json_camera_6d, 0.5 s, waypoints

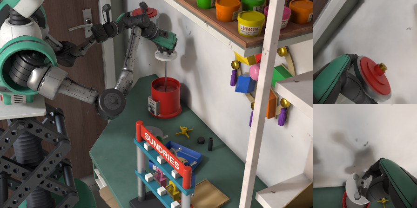R 40 -216 1801, 0 50 86, 100 -3 2, 9, tips 15 30 124, 15 63 126, 7 45 62, -10 43 56, -22 42 51. L -53 -354 1897, 98 -2 22, 19 56 -80, 96, tips 14 14 122, 20 -112 120, 3 -110 125, -13 -109 121, -29 -104 103. Base. Camera 1147, 0 -82 -57
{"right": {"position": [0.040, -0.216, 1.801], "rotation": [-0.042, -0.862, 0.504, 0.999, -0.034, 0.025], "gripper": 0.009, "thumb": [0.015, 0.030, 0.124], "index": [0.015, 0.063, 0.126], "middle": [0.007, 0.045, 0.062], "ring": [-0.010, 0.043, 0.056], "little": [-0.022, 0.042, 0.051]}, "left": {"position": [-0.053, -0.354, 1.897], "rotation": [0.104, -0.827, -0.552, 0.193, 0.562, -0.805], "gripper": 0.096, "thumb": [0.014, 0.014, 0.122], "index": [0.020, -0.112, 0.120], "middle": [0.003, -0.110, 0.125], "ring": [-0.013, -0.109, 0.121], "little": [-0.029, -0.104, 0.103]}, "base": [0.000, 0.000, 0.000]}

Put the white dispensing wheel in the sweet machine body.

{"right": {"position": [0.039, -0.208, 1.807], "rotation": [-0.043, -0.863, 0.504, 0.999, -0.035, 0.024], "gripper": 0.000, "thumb": [0.017, 0.045, 0.120], "index": [0.017, 0.048, 0.121], "middle": [0.007, 0.044, 0.063], "ring": [-0.010, 0.044, 0.056], "little": [-0.022, 0.042, 0.051]}, "left": {"position": [-0.054, -0.355, 1.896], "rotation": [0.104, -0.827, -0.553, 0.192, 0.562, -0.804], "gripper": 0.095, "thumb": [0.014, -0.012, 0.127], "index": [0.020, -0.106, 0.122], "middle": [0.005, -0.094, 0.126], "ring": [-0.013, -0.103, 0.123], "little": [-0.029, -0.101, 0.105]}, "base": [0.000, 0.000, 0.000]}
